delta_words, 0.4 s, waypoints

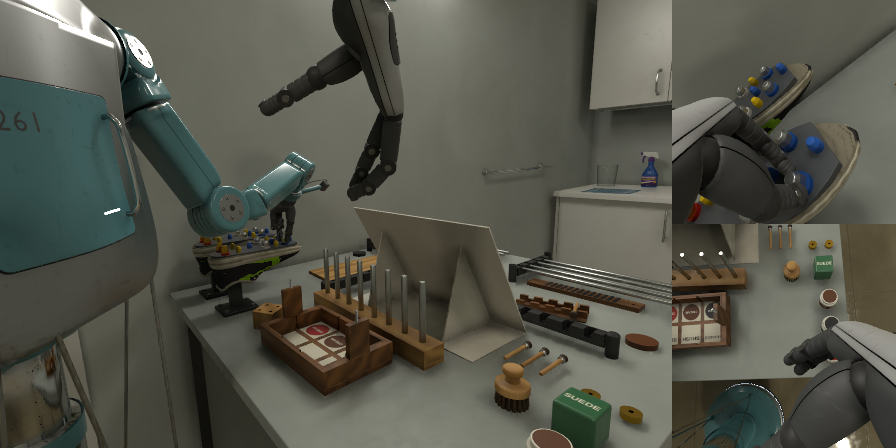R -19 -8 393, -69 65 32, 71 70 10, 96, tips 15 -12 123, 21 106 124, 4 106 125. L -158 230 1065, 0 100 0, 69 0 -73, 2, tips 15 -35 124, 16 -60 125, 7 -44 69. Base. Camera 416, -1 18 98, 100 4 0

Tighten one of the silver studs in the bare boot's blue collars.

R left 1 up 1 away 1t500500500i500500500 L away 2 cw 55 close 2t502481493i503518493m500500497 B500500500
